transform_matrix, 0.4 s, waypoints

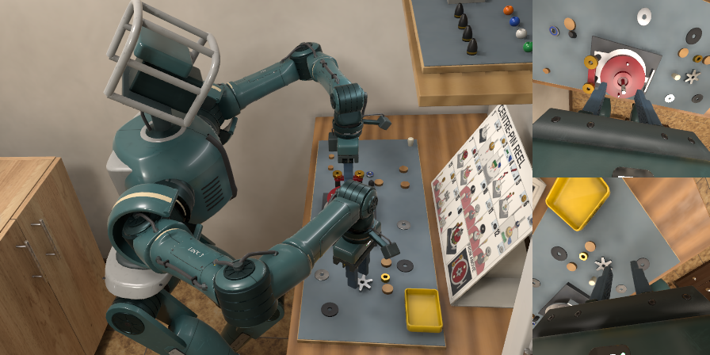R 445 -177 104, 0 0 -100, -51 -86 0, 33. L 423 100 157, -1 -1 -100, 1 -100 1, 50. Base. Camera 452 -965 976, -17 78 -60, 99 13 -11
right matrix: 0.863 -0.506 0.004 0.445 -0.506 -0.863 0.001 -0.177 0.003 -0.003 -1.000 0.104; gripper: 0.033
left matrix: 1.000 0.015 -0.007 0.423 0.015 -1.000 -0.011 0.100 -0.008 0.010 -1.000 0.157; gripper: 0.050
base: 0.000 0.000 0.000

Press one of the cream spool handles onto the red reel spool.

right matrix: 0.863 -0.506 0.004 0.446 -0.506 -0.863 0.001 -0.167 0.003 -0.003 -1.000 0.102
left matrix: 1.000 0.008 -0.008 0.458 0.008 -1.000 -0.011 0.165 -0.008 0.011 -1.000 0.171; gripper: 0.033
